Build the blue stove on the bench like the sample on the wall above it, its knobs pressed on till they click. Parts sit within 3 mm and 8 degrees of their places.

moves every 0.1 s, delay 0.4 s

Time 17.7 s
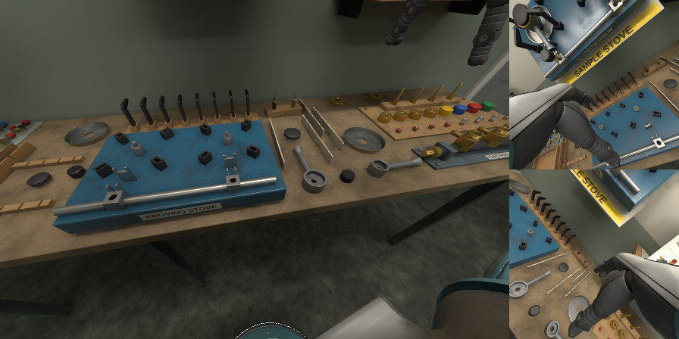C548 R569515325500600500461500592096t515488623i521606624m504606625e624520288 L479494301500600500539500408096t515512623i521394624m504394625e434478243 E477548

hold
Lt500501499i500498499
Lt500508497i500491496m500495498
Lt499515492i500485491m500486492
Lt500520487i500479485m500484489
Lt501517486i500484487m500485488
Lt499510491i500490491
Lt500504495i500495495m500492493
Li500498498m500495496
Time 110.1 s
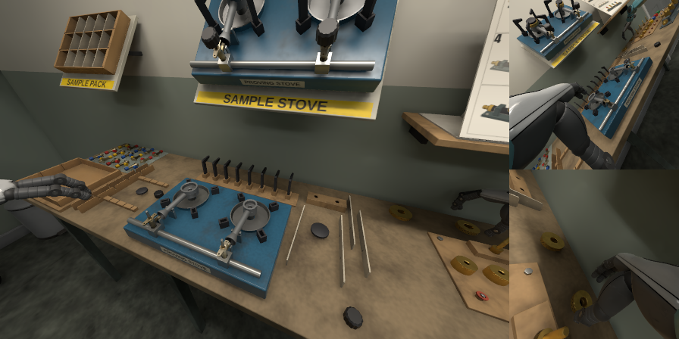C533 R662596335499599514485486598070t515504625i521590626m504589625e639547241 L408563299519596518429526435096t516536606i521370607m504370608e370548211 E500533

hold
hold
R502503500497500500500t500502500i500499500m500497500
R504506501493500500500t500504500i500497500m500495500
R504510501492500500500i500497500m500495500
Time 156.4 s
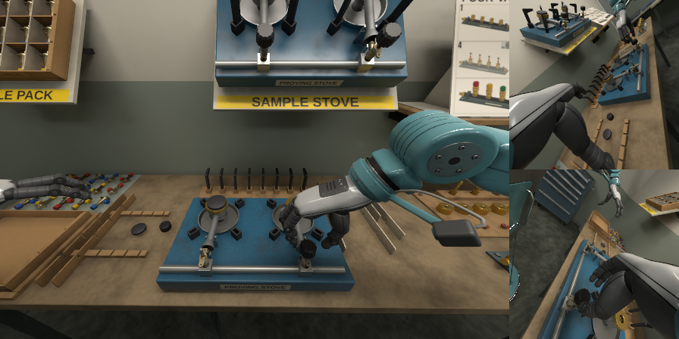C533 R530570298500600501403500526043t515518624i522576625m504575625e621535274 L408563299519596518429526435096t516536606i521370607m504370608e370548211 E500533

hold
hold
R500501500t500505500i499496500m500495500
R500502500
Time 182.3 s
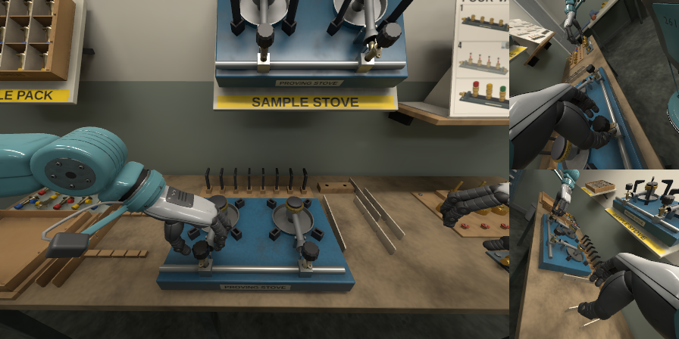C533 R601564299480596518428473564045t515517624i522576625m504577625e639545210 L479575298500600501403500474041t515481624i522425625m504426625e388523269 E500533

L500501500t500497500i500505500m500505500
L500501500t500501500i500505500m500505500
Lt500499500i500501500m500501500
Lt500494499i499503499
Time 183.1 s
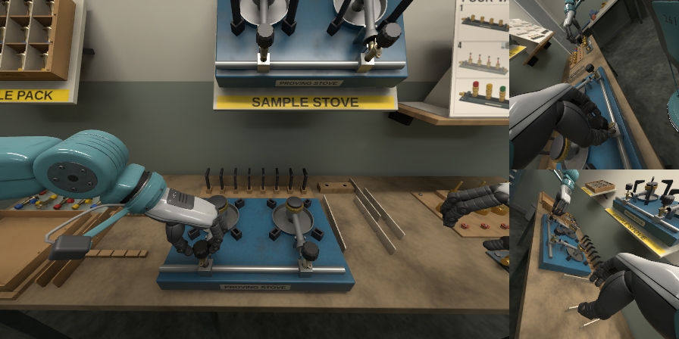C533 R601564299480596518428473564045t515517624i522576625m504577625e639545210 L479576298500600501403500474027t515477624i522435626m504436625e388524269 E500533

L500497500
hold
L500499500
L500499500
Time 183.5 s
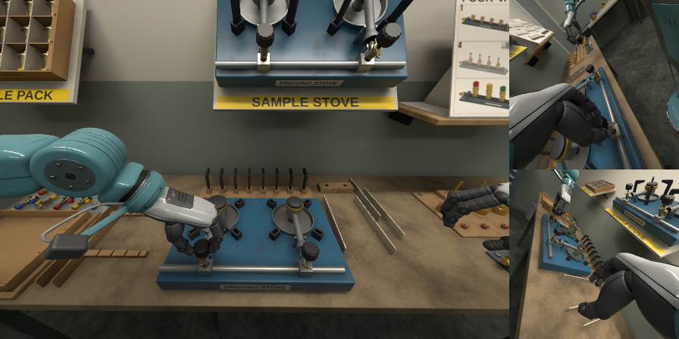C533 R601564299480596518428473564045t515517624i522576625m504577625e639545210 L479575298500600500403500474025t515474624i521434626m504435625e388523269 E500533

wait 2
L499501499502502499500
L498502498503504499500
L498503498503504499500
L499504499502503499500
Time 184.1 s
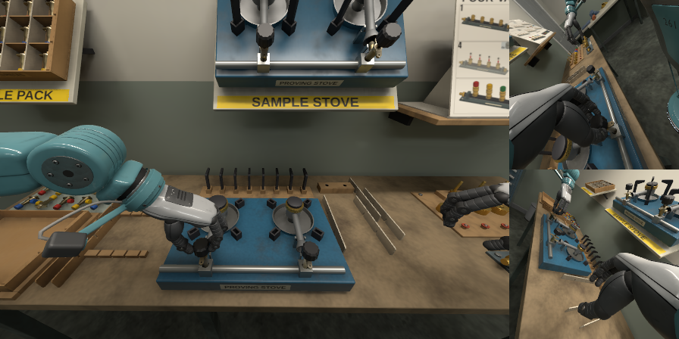C533 R601564299480596518428473564045t515517624i522576625m504577625e639545210 L479574298500600501403500474024t515474624i522435625m504435625e388523269 E500533

L500503499
hold
hold
L500500500
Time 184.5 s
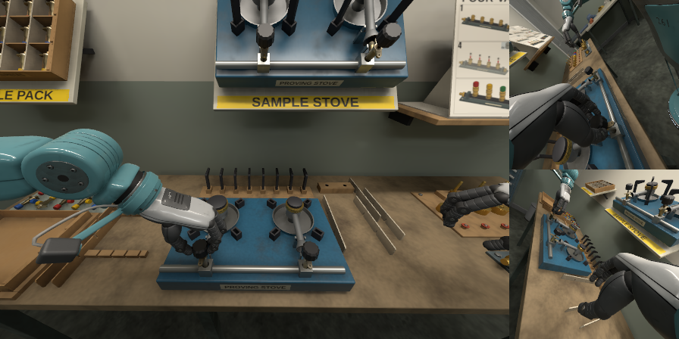C533 R601564299480596518428473564045t515517624i522576625m504577625e639545210 L479575297501600503402501478024t515474624i522435625m504435625e387525268 E500533

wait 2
Lt500494499i499504499m500502499
Lt500499500i500501500m500501500
Lt500501500i500499500m500499500
Lt500501500i500498500m500498500
Lt500502500i500498500m500497500
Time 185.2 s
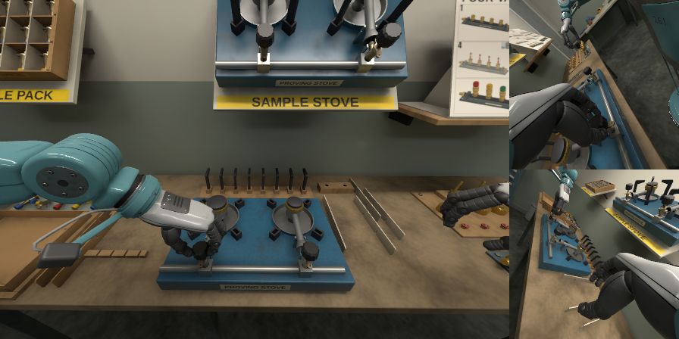C533 R601564299480596518428473564045t515517624i522576625m504577625e639545210 L479576297502600505402502480025t515474624i522435625m504435625e386525268 E500533

Lt500502500i500497500m500497500
Lt500508500i500491500m500490500
Lt500506500
hold
hold
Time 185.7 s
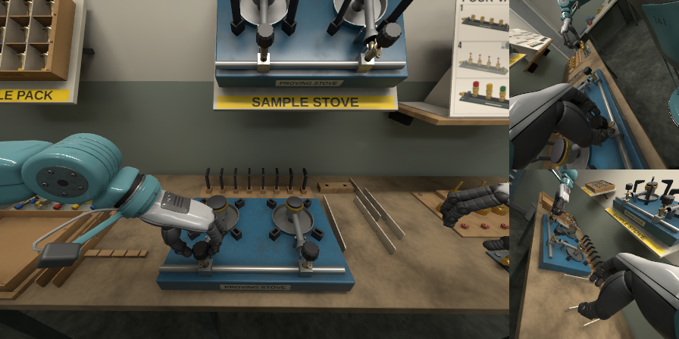C533 R601564299480596518428473564045t515517624i522576625m504577625e639545210 L479576297502600505402502480030t515477624i522432625m504433625e386525268 E500533

hold
hold
L500499500
hold
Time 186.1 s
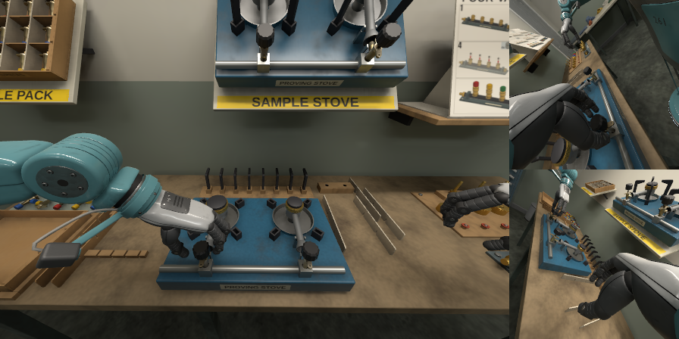C533 R601564299480596518428473564045t515517624i522576625m504577625e639545210 L479576297502600505402502480044t515483624i522424625m504424625e386525268 E500533

L500499500
L500499500
L500497500
L500494500
L500492500
L500490500
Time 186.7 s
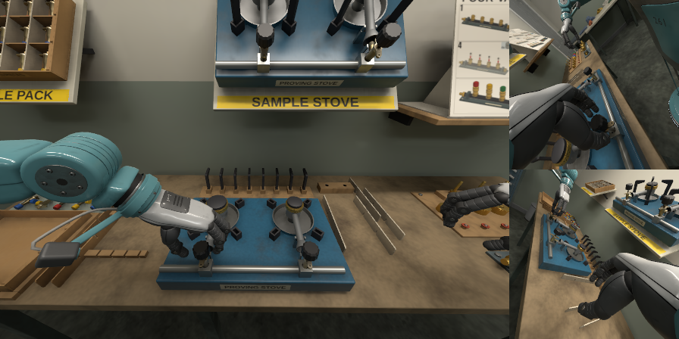C533 R601564299480596518428473564045t515517624i522576625m504577625e639545210 L479575297502600505402502480045t515483624i522424625m504423625e386525268 E500533

L500490500
L500491500
L500494500
L500497500
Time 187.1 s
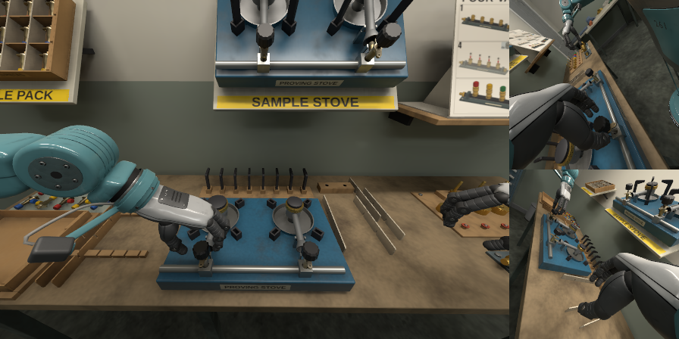C533 R601564299480596518428473564045t515517624i522576625m504577625e639545210 L479572297502600505402502480045t515483624i522424625m504423625e386524267 E500533

hold
L500499500
hold
hold
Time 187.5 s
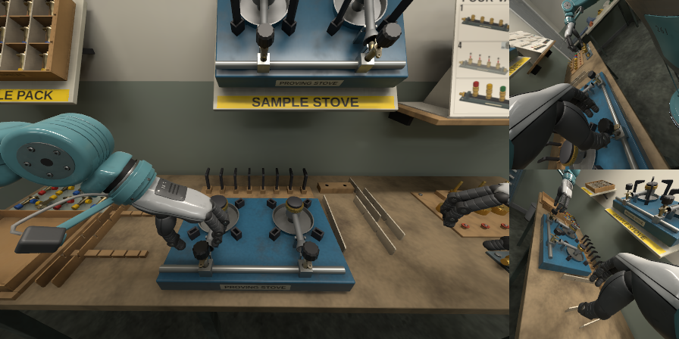C533 R601564299480596518428473564045t515517624i522576625m504577625e639545210 L479569297502600505402502480045t515483624i522424625m504423625e387523267 E500533

hold
L501493505501500500500t500494500i500505500m501505500
L502486512503501501500
L503489528507502502500i500505500m500505500e511492509
L505497544511503502500t500496500i500505500m500505500e514495514
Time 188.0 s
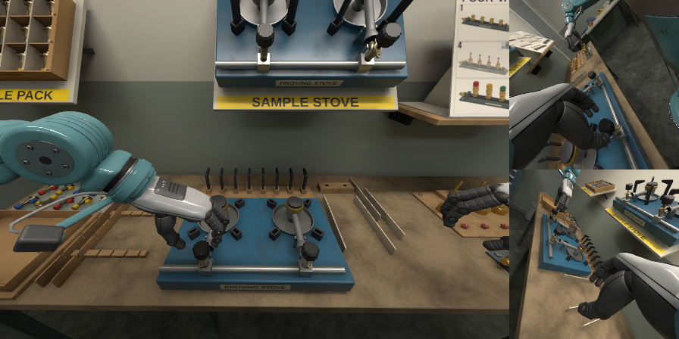C533 R601564299480596518428473564045t515517624i522576625m504577625e639545210 L479569297502600505402502480045t515483624i522424625m504423625e387523267 E500533

L505505552512504502500t500499500i500501500m500501500e516501518
L505509552513504502500t500496500i500502500m500501500e518503519
L505510552513504502500t500499500m500502500
L506511552513504502500t500497500i500502500m500501500
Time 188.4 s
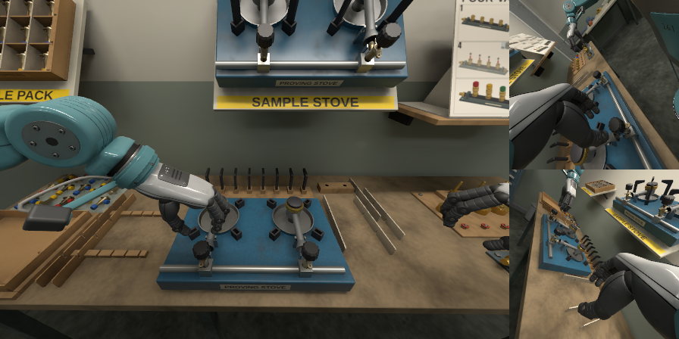C532 R601564299480596518428473564045t515517624i522576625m504577625e639545210 L479565303500600510402502481035t515478624i521428625m504428625e389521269 E500533

L506510553514503502500t501493498i499506499m500503499
L505509553514503502500t500498500i500501500m500501500e519509517
L505508553514504501500t500501500i500499500e519510516
L505509553514504501500e521513517
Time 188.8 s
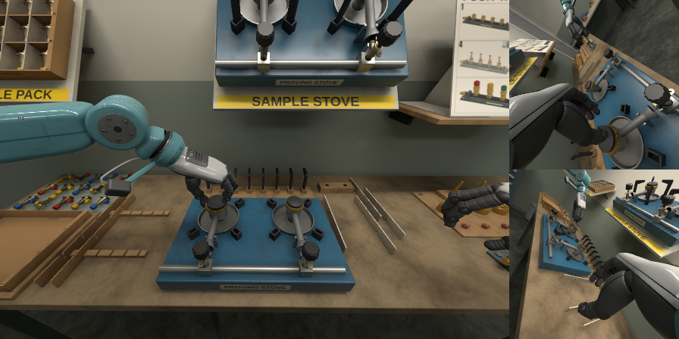C533 R601563299480596518428473564045t515517624i522576625m504577625e639545210 L481567326498596528401502488030t515475624i521431625m504430625e396522277 E500533

L505510553514504501500e522517517
L505510551513503501500e523519516
L504513542511503500500e521520514
L503515531509502500500e516518510
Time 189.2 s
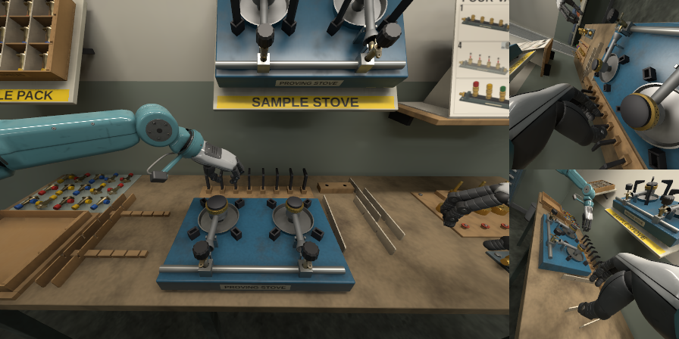C532 R601564299480596518428473564045t515517624i522576625m504577625e639545210 L483571350498589546400501494025t515472624i521434625m504432625e405527285 E500533

L502514519506501500500e510514506
L501511509e505508503
L500507503
L500503501
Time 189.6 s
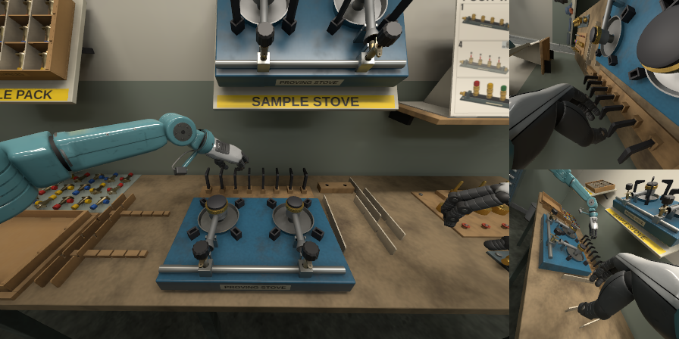C533 R601564299480596518428473564045t515517624i522576625m504577625e639545210 L485575372499579561400500499027t515474624i521432625m504432625e414534292 E500533

L500501500
hold
hold
L500503499t500496500i500504500m500505500
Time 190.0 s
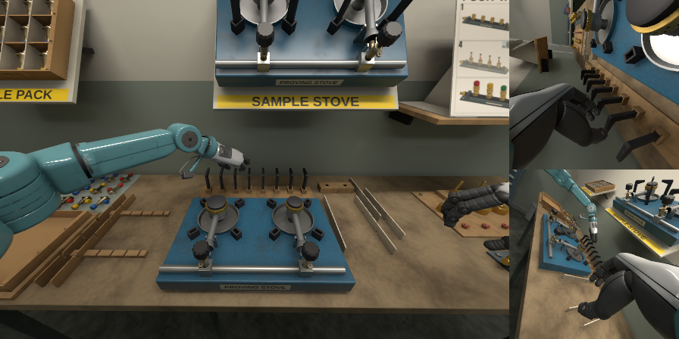C533 R601564299480596518428473564045t515517624i522576625m504577625e639545210 L486580377500576565400500500027t515474624i521432625m504432625e417538293 E500533

L500506499
L499510499i500504500m500505500
L500513499t500497500i500504500m500505500
L500514499t500497500i500504500m500505500
L500513499t500497500i500505500m500505500
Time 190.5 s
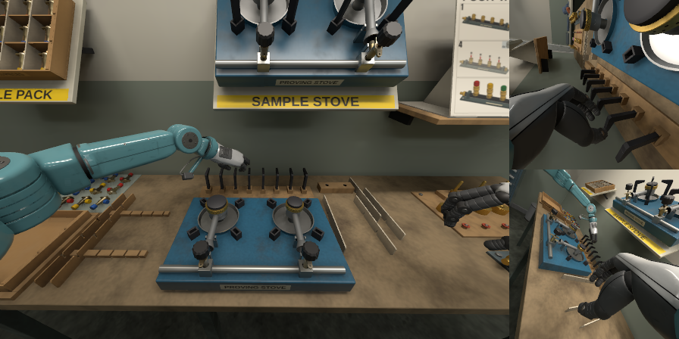C533 R601564299480596518428473564045t515517624i522576625m504577625e639545210 L486581377500576565400500500025t515473624i521433625m504433625e417539293 E500533

L500509500t500497500i500505500m500505500
L500506500t500497500i500505500m500505500
Lt500497500i500505500m500505500
Lt500496500i500505500m500505500
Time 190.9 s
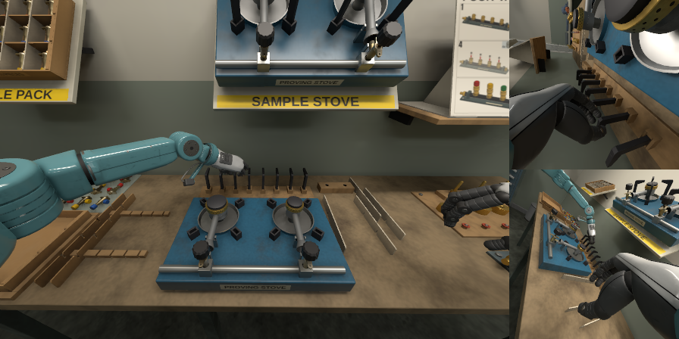C533 R601564299480596518428473564045t515517624i522576625m504577625e639545210 L486586377500576565400500500015t515469624i521439625m504440625e417541293 E500533

Lt500501500i500505500m500500499
Lt500496499i500502499m500501499
Lt500491497i499504497m500502498
Lt501489497m500503499
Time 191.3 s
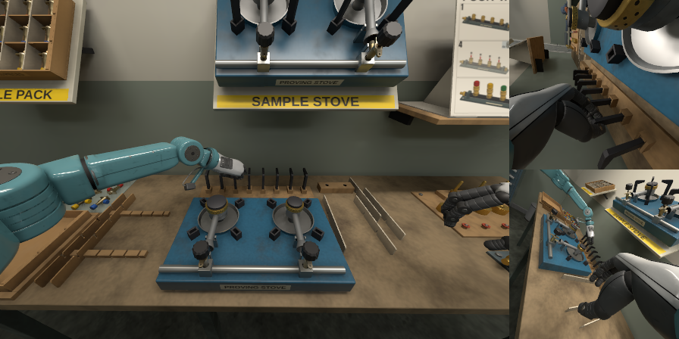C533 R601564299480596518428473564045t515517624i522576625m504577625e639545210 L486589377500576565400500500006t516466624i521444626m504446626e417543293 E500533

L500499500i499505498m500504499
L500494500
L500488500i500506498
L500483500
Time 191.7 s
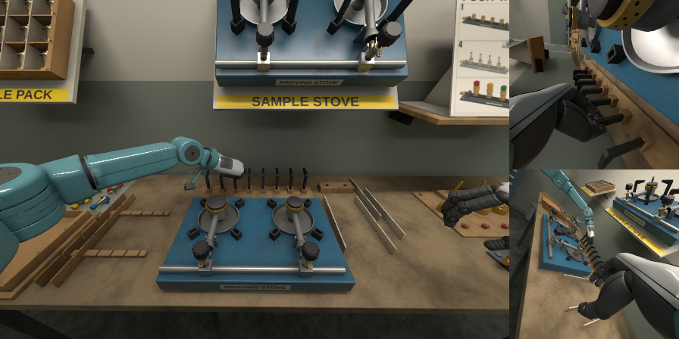C533 R601564299480596518428473564045t515517624i522576625m504577625e639545210 L486589377500576565400500500006t515467625i521446626m504446625e417543293 E500533

L499480498500501500500
L496471491500504500500e491486495
L491464482500508500500e483483491
L485464473500511500500
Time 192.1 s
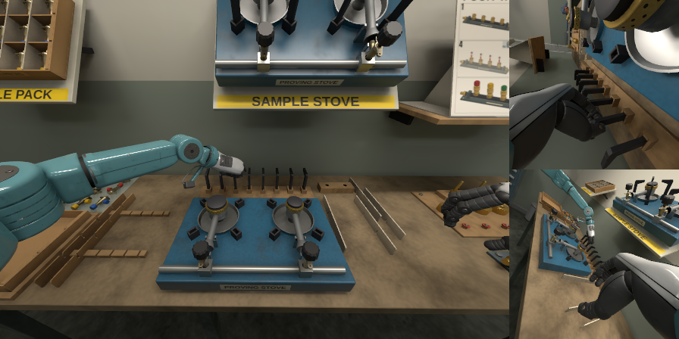C533 R601564299480596518428473564045t515517624i522576625m504577625e639545210 L486586377500576565400500500004t516465624i521446625m504447626e416542293 E500533

L480470466500514500500
L476478461499516501500
L475485458499517501500
L475492456499517500500e468505476
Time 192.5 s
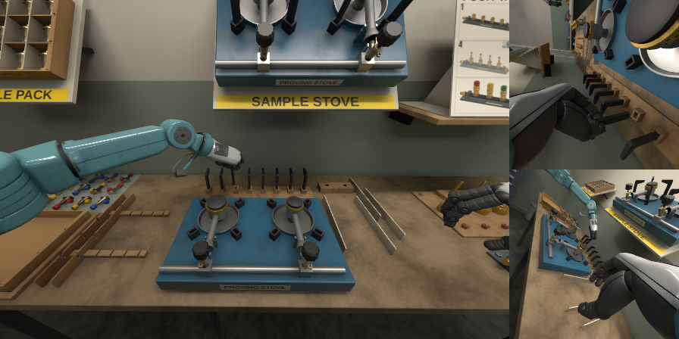C533 R601564299480596518428473564045t515517624i522576625m504577625e639545210 L484575373504576565400500506004t516465624i521446625m504447626e412536291 E500533

L475498455499517500500e470506475
L478501454500518500500e473508475
L482504452499519500500e477508476
L488506452499519500500t500491497m501504497
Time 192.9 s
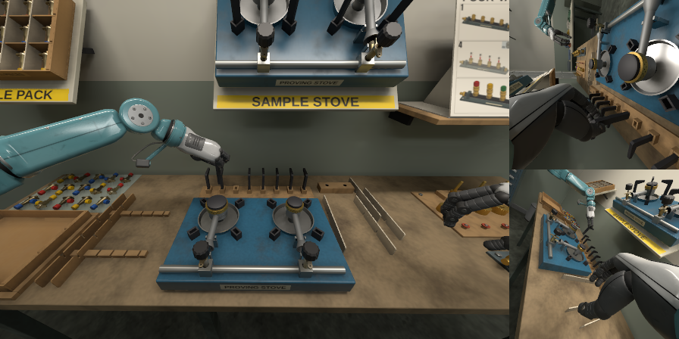C533 R601564299480596518428473564045t515517624i522576625m504577625e639545210 L475564357517576562404499528004t516465624i521446625m504447626e399536283 E500533

L493506455499519500500
L496510466499515500500
L499513478499510500500
L500512488500506500500
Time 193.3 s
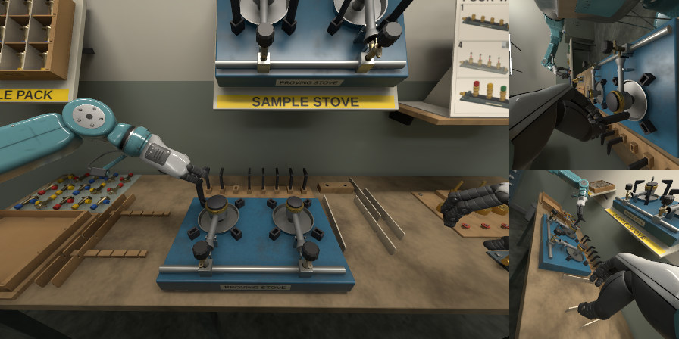C533 R601564299480596518428473564045t515517624i522576625m504577625e639545210 L466564336533576556415499552004t516465624i521446625m504447626e387539272 E500533

L500509494
L500505498
L500503500499500500500
hold
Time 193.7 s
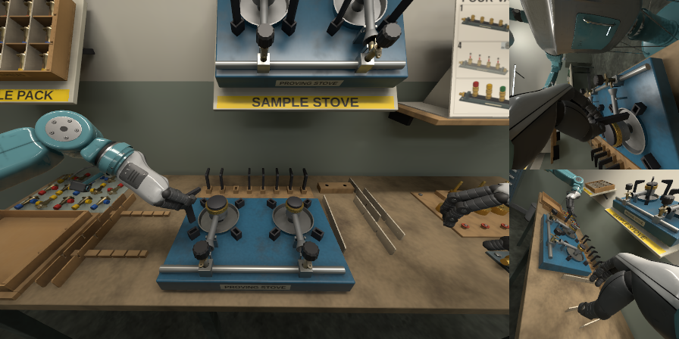C533 R601564299480596518428473564045t515517624i522576625m504577625e639545210 L465568321544576547428500569004t516465624i521446625m505447625e382543266 E500533

hold
L500500500
hold
hold
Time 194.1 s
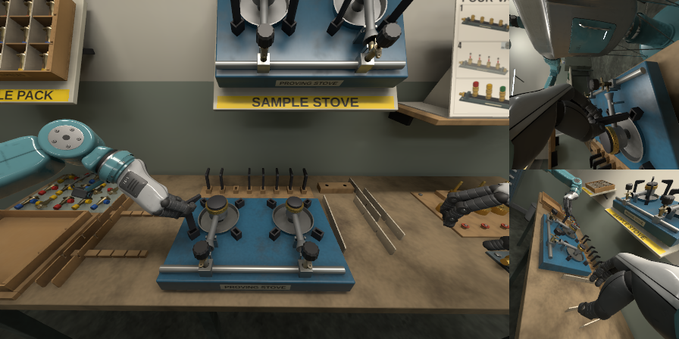C533 R601564299480596518428473564045t515517624i522576625m504577625e639545210 L465571319545576546429500571004t516465624i521446625m505447625e382544265 E500533

L500501499501502501500
L499502499502504502500
L499503499501504502500
L500504500501503502500
L500507499
L500508499
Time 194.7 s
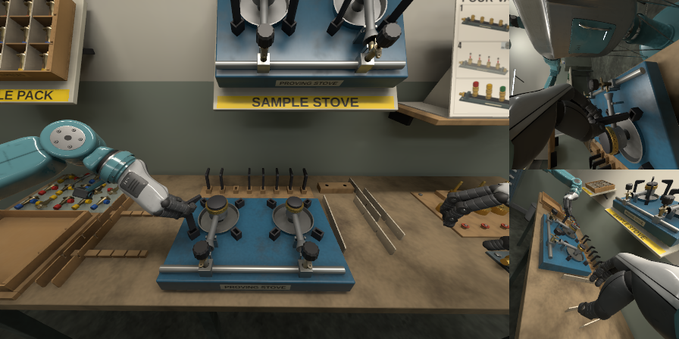C533 R601564299480596518428473564045t515517624i522576625m504577625e639545210 L465571319546576546430499571004t516465624i521446625m505447625e382544266 E500533

hold
hold
hold
L500505500e500498500
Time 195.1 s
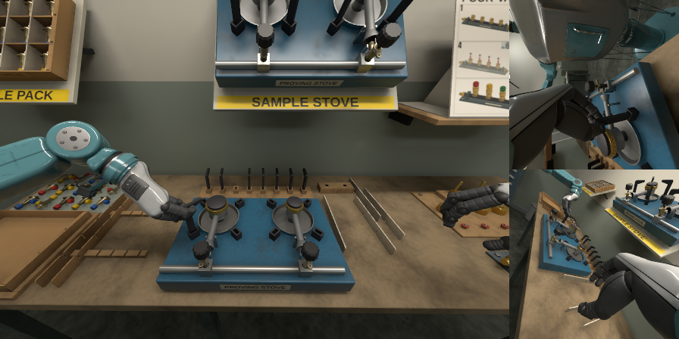C533 R601564299480596518428473564045t515517624i522576625m504577625e639545210 L465573319545577545433496574004t516465624i521446625m505447625e382544266 E500533

L500510500
L500509500
L499507500
hold
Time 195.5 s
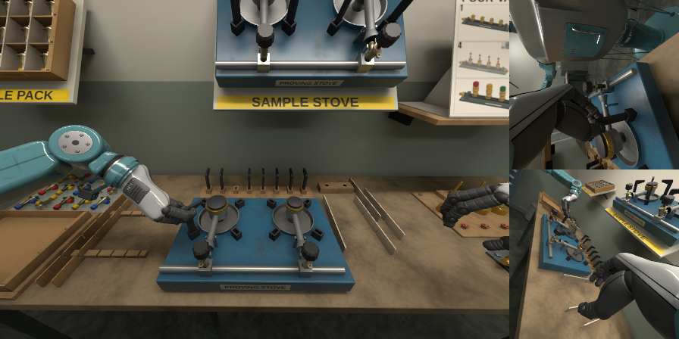C533 R601564299480596518428473564045t515517624i522576625m504577625e639545210 L465575319546577545433496574004t516465624i521446625m505447625e382545266 E500533

L500501500
hold
hold
L500499500t500495499i500502500m500502500
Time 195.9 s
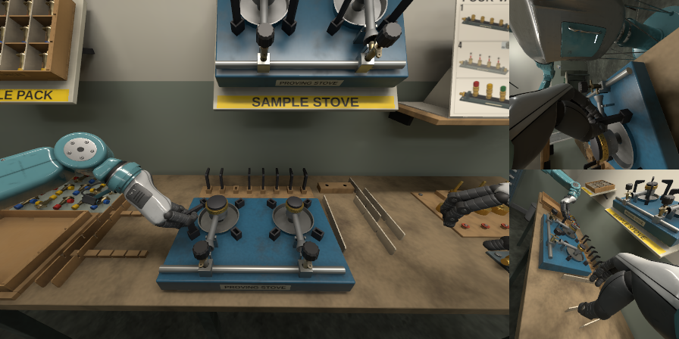C533 R601564299480596518428473564045t515517624i522576625m504577625e639545210 L465578319546577545433496574004t516465624i521446625m505447625e382545266 E500533

L500498500t501500500i500501500m500501500
L500494500t500501500i500499500m500499500
L500491500t500502499i500499499m500498499
L500487500i500498499m500497499
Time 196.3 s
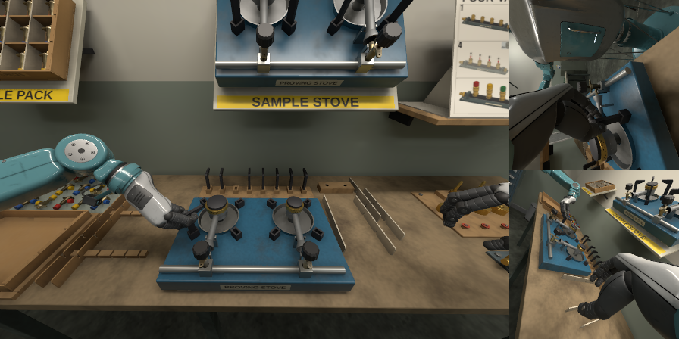C533 R601564299480596518428473564045t515517624i522576625m504577625e639545210 L465578319546577545433496574004t516465624i521446625m505447625e382545266 E500533

L500485500t499503500i500497500m500497500
L502485502t499508500i500490500m500489500
L506487506500498500500t499507501i500489501m500489501
L517490518500493499500t500504500
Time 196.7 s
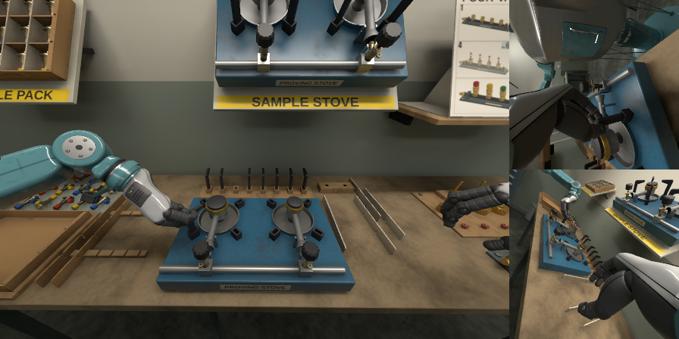C533 R601564299480596518428473564045t515517624i522576625m504577625e639545210 L465577319546577545433496574007t516467624i521445626m505446625e382545266 E500533

L527494529500488498500t500501500i500496500m500496500e517493521
L534501536500485498500e522494525
L536507538500484498500e525497525
L535515536500483497500e525500523
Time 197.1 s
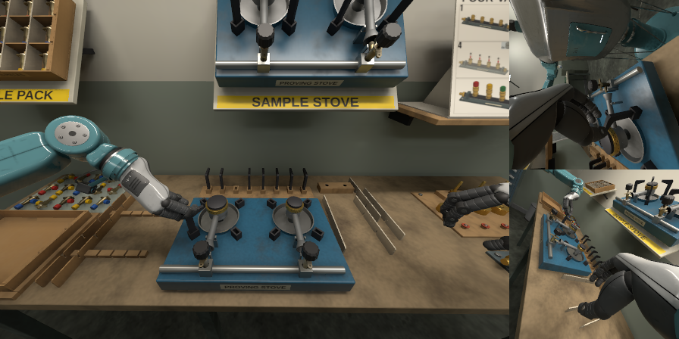C533 R601564299480596518428473564045t515517624i522576625m504577625e639545210 L466570320545577545432496574022t515473624i521436625m505436625e383543268 E500533

L534521535501483497500
L533524535501483497500
L533522536502482497500
L533514538502482498500
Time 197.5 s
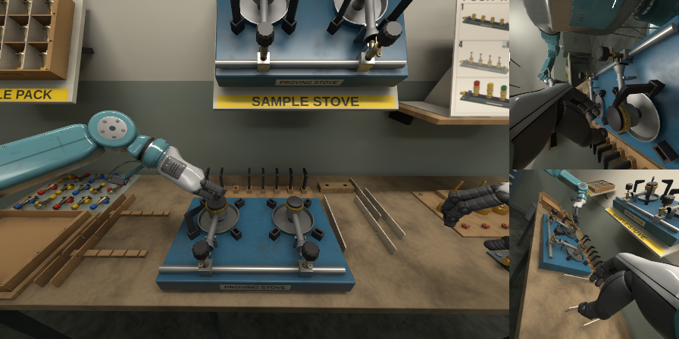C533 R601564299480596518428473564045t515517624i522576625m504577625e639545210 L479570335537576553419498559027t515474624i521432625m505432625e393541278 E500533

L534505540501483499500e542488521
L533499542500483499500e547484519
L531495542500483500500
L525496535500486501500
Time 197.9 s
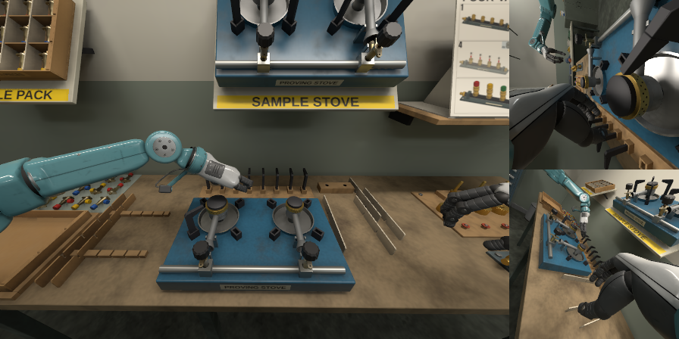C533 R601564299480596518428474564045t515517624i522576625m504577625e639545210 L493579351525574562407502536027t515474624i521432625m505432625e404542287 E500533

L519500526499490502500
L511504517499493502500
L505506508499496501500
L501505503
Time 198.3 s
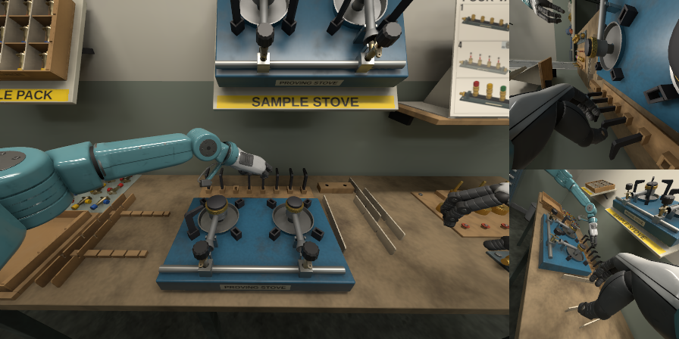C533 R601564299480596518428474564045t515517624i522576625m504577625e639545210 L506579369510575566401503512027t515474624i521432625m505432625e424537296 E500533

L500503501
L501501500500500500500
hold
L500500500
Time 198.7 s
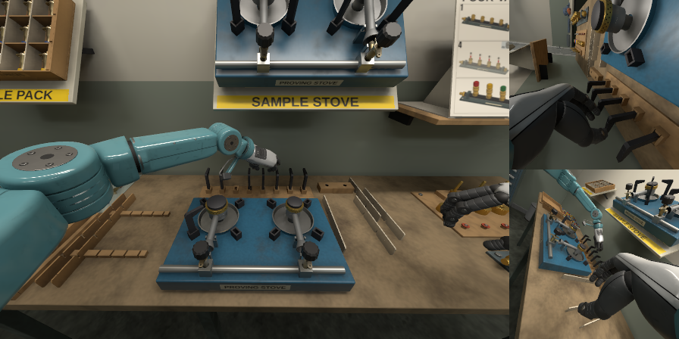C533 R601564299480596518428474564045t515517624i522576625m504577625e639545210 L512580376501576565400500501027t515474624i521432625m505432625e436537298 E500533

hold
hold
L500503500t500496500i500504500m499504500
L500506500499500500500
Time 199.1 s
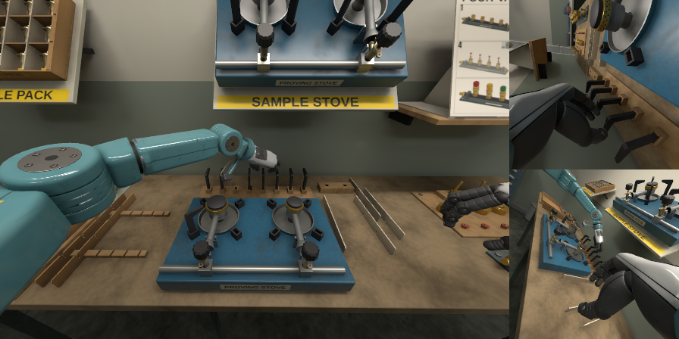C533 R601564299480596518428473564045t515517624i522576625m504577625e639545210 L512581377500576565400500500027t515474624i521432625m505432625e437537298 E500533

L501510500t500496500i500504500m500504500
L501512500t500497500i500504500m500504500
L500512500500499501500t500497500i500504500m500504500
L500512500t500497500i500505500m500504500
L500509500500500500500t500497500i500505500m500504500
L500505500t500497500i500505500m500504500
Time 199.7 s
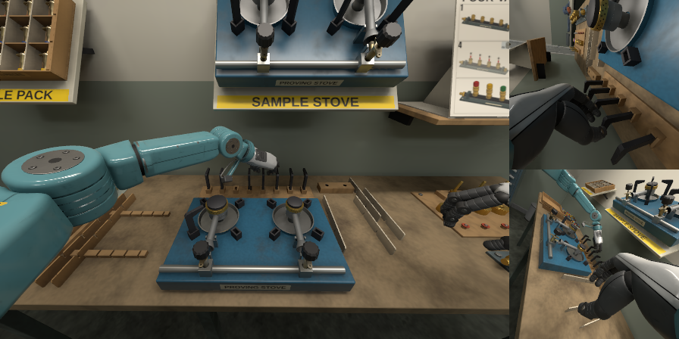C533 R601564299480596518428473564045t515517624i522576625m504577625e639545210 L512583377500577564400500500021t515471624i521436625m504436625e437539298 E500533

Lt499497500i500505500m500504500
L500500500t499497500i500505500m500505500
Lt500501500i500503500m500505500
Lt500499500m501500500
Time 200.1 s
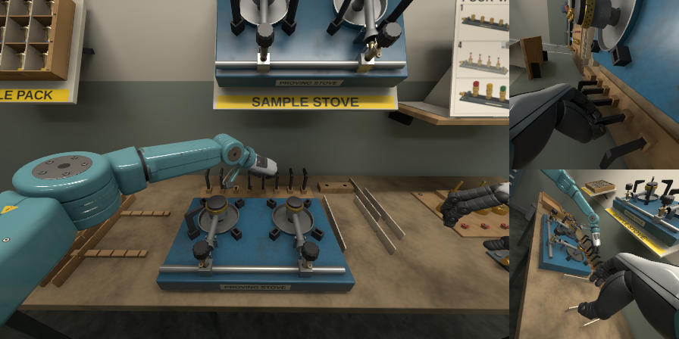C533 R601564299480596518428473564045t515517624i522576625m504577625e639545210 L512588377500577564400500500011t516467624i521441625m504441625e438541298 E500533

Lt501494498i499503498m500500499
Lt501489497i499505498m500500499
Li499506498m500502499
L500494500m500503499
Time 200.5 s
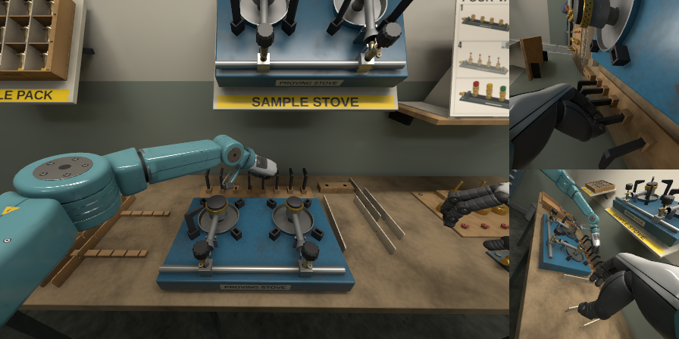C533 R601564299480596518428473564045t515517624i522576625m504577625e639545210 L512589377500577564400500500006t515466624i522445626m504445625e438541298 E500533

L500487500
L500482499501500500500e498488499
L500480496502501499500e493487498
L499472486506505498500e480482496
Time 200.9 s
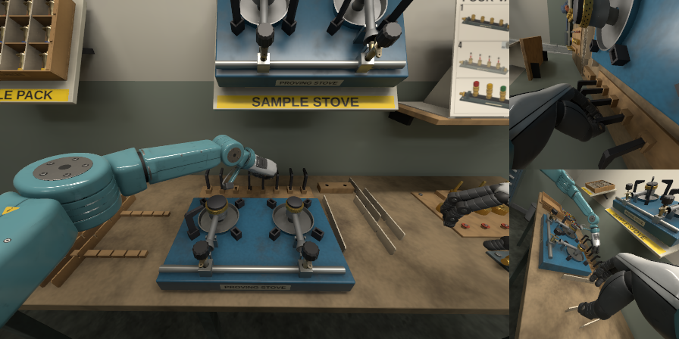C533 R601564299480596518428473564045t515517624i522576625m504577625e639545210 L512589377500577564400500500004t515464624i521446626m504445625e438541298 E500533

L498464474509509497500e468477492
L497464463508512496500e462482489
L499470455505515497500e464488488
L501480451501518499500e471495490
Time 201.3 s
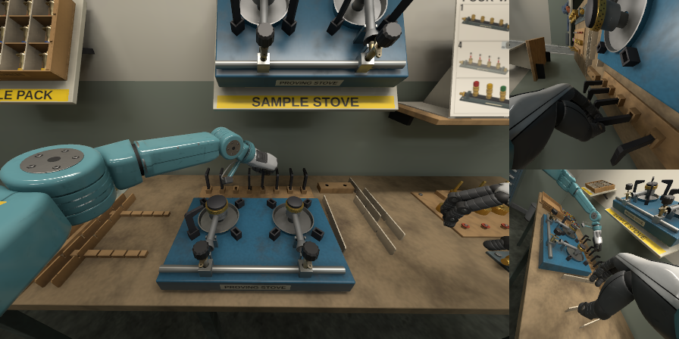C533 R601564299480596518428473564045t515517624i522576625m504577625e639545210 L512582376500576565400500500004t515464624i521446626m504445625e436537298 E500533

L504486450498519501500
L506493449495520504500
L507498448493522505500
L507502448494523505500
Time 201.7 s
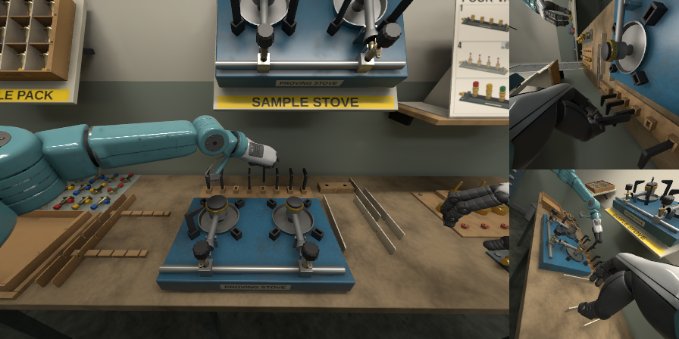C532 R601564299480596518428473564045t515517624i522576625m504577625e639545210 L512567362516568572402504518004t515464624i521446626m504445625e422529294 E500533

L506505451495523505500e499509501
L504509460497519503500e499509501
L504512471498514502500t500492497i500507497e499509501
L502512484499509501500
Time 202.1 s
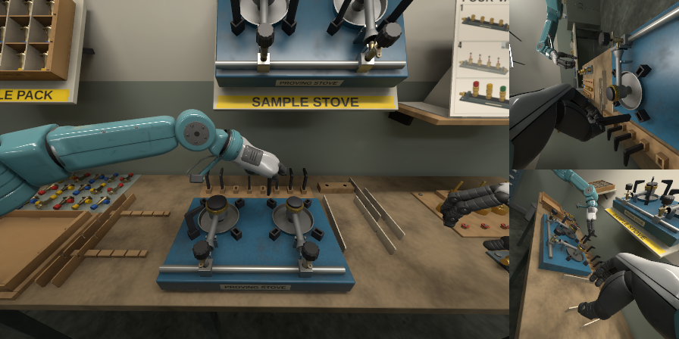C533 R601564299480596518428473564045t515517624i522576625m504577625e639545210 L515564339533572561411502545004t515464624i521446626m504445625e415531292 E500533

L501509492
L500506497
L500504500
hold
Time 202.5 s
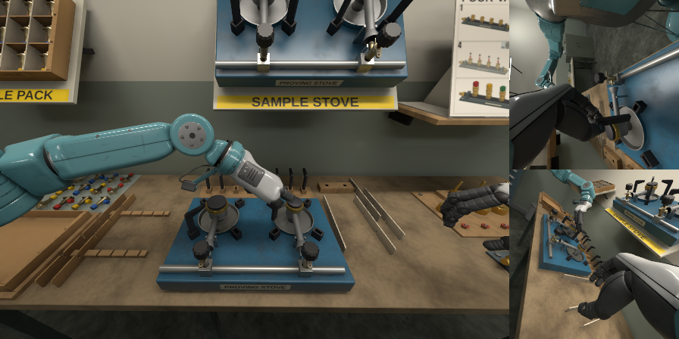C532 R601564299480596518428473564045t515517624i522576625m504577625e639545210 L517566323543576549425500566004t515464624i521446626m504445625e414535292 E500533

hold
hold
L500501499499500499500
L500502499499500498500
